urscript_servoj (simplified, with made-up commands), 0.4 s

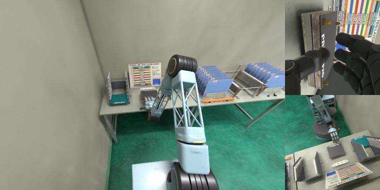R joints 10 55 17 129 3 -78 -14, 776 51 91, 97 1 -26, 26 0 97, 8, tips 0 -17 174, 30 14 178, 0 14 178, -30 13 178. Torso joints 499. Base. Head -6 43. Camera 23 194 876, 73 -8 -68, -11 -99 0
servoj([0.1684, 0.9594, 0.2902, 2.2524, 0.0510, -1.3659, -0.2373])
rq_move(242)
set_thumb([0.000, -0.017, 0.174])
set_index([0.030, 0.014, 0.178])
set_middle([0.000, 0.014, 0.178])
set_ring([-0.030, 0.013, 0.178])
set_torso([0.499])
set_base([0.000, 0.000, 0.0000])
set_head([-0.1105, 0.7512])

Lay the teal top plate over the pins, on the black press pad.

servoj([0.0703, 0.9828, 0.3476, 2.2707, 0.1770, -1.4468, -0.2722])
rq_move(229)
set_thumb([0.000, -0.021, 0.176])
set_index([0.030, 0.019, 0.178])
set_middle([0.000, 0.019, 0.178])
set_ring([-0.030, 0.018, 0.178])
set_head([-0.1094, 0.7516])
